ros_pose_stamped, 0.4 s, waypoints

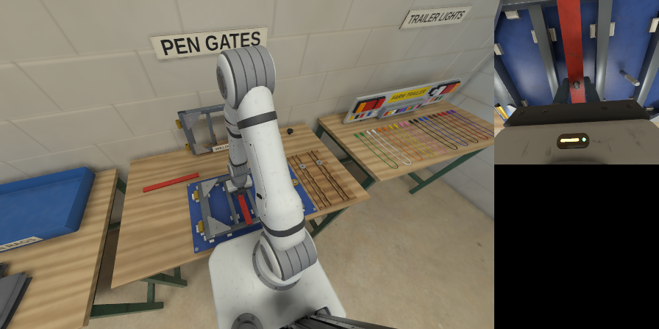R 386 36 47, 0 0 -100, 1 -100 0, 28. Base. Camera -4 126 776, 60 -20 -78, -31 -95 0
pose: {position: {x: 0.3860, y: 0.0355, z: 0.0473}, orientation: {x: -1.000, y: -0.003, z: 0.000, w: 0.001}}
gripper: {position: 0.0280}
base: {forward: 0.0000, left: 0.0000, turn_left: 0.000}

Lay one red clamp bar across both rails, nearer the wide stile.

pose: {position: {x: 0.3860, y: 0.0355, z: 0.0413}, orientation: {x: -1.000, y: 0.003, z: 0.000, w: 0.000}}
gripper: {position: 0.0009}
base: {forward: -0.0003, left: 0.0000, turn_left: 0.000}
